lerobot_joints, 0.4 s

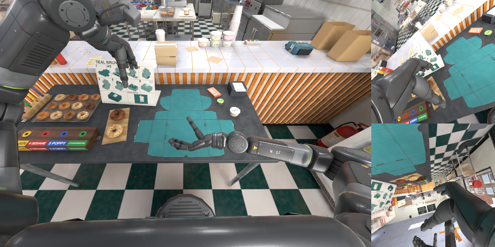R joints 49 52 -81 123 -84 9 6, 375 11 226, 63 74 21, -47 59 -66, 96, tips 15 -12 123, 21 106 124, 4 106 125, -13 107 122, -28 104 102. L joints 91 42 -57 110 67 -105 57, 470 180 429, 0 0 -100, -100 0 0, 96, tips 15 12 123, 21 -106 124, 4 -106 125, -13 -107 122, -28 -104 102. Torso joints 368. Base. Head -1 51. Camera 69 -2 654, 62 -1 -78, -2 -100 0
{"right_j1.pos": 48.7, "right_j2.pos": 51.7, "right_j3.pos": -80.5, "right_j4.pos": 122.8, "right_j5.pos": -83.5, "right_j6.pos": 9.1, "right_j7.pos": 6.4, "right_grip.pos": 100, "right_thumb_x.pos": 15.0, "right_thumb_y.pos": -12.0, "right_thumb_z.pos": 123.1, "right_index_x.pos": 21.1, "right_index_y.pos": 105.7, "right_index_z.pos": 124.2, "right_middle_x.pos": 3.9, "right_middle_y.pos": 106.3, "right_middle_z.pos": 125.3, "right_ring_x.pos": -12.5, "right_ring_y.pos": 106.7, "right_ring_z.pos": 121.6, "right_little_x.pos": -28.2, "right_little_y.pos": 104.4, "right_little_z.pos": 102.2, "left_j1.pos": 90.8, "left_j2.pos": 42.4, "left_j3.pos": -56.7, "left_j4.pos": 109.9, "left_j5.pos": 67.3, "left_j6.pos": -104.6, "left_j7.pos": 56.8, "left_grip.pos": 100, "left_thumb_x.pos": 15.1, "left_thumb_y.pos": 12.0, "left_thumb_z.pos": 123.1, "left_index_x.pos": 21.1, "left_index_y.pos": -105.7, "left_index_z.pos": 124.2, "left_middle_x.pos": 4.0, "left_middle_y.pos": -106.2, "left_middle_z.pos": 125.3, "left_ring_x.pos": -12.5, "left_ring_y.pos": -106.9, "left_ring_z.pos": 121.5, "left_little_x.pos": -28.1, "left_little_y.pos": -104.4, "left_little_z.pos": 102.2, "t1.pos": 368.4, "forward.pos": 0.0, "left.pos": 0.0, "turn_left.pos": 0.0, "pan.pos": -1.2, "tilt.pos": 51.2}

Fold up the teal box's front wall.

{"right_j1.pos": 35.9, "right_j2.pos": 52.6, "right_j3.pos": -81.9, "right_j4.pos": 125.9, "right_j5.pos": -72.8, "right_j6.pos": -11.7, "right_j7.pos": 36.5, "right_grip.pos": 100, "right_thumb_x.pos": 14.9, "right_thumb_y.pos": -12.0, "right_thumb_z.pos": 123.1, "right_index_x.pos": 21.1, "right_index_y.pos": 105.6, "right_index_z.pos": 124.3, "right_middle_x.pos": 3.9, "right_middle_y.pos": 106.3, "right_middle_z.pos": 125.3, "right_ring_x.pos": -12.6, "right_ring_y.pos": 106.7, "right_ring_z.pos": 121.6, "right_little_x.pos": -28.2, "right_little_y.pos": 104.3, "right_little_z.pos": 102.2, "left_j1.pos": 90.8, "left_j2.pos": 42.4, "left_j3.pos": -56.7, "left_j4.pos": 109.9, "left_j5.pos": 67.3, "left_j6.pos": -104.6, "left_j7.pos": 56.9, "left_grip.pos": 100, "left_thumb_x.pos": 15.1, "left_thumb_y.pos": 12.0, "left_thumb_z.pos": 123.1, "left_index_x.pos": 21.1, "left_index_y.pos": -105.7, "left_index_z.pos": 124.2, "left_middle_x.pos": 4.0, "left_middle_y.pos": -106.2, "left_middle_z.pos": 125.3, "left_ring_x.pos": -12.5, "left_ring_y.pos": -106.9, "left_ring_z.pos": 121.5, "left_little_x.pos": -28.1, "left_little_y.pos": -104.4, "left_little_z.pos": 102.2, "t1.pos": 369.1, "forward.pos": -0.1, "left.pos": -0.2, "turn_left.pos": 0.0, "pan.pos": -1.1, "tilt.pos": 51.2}
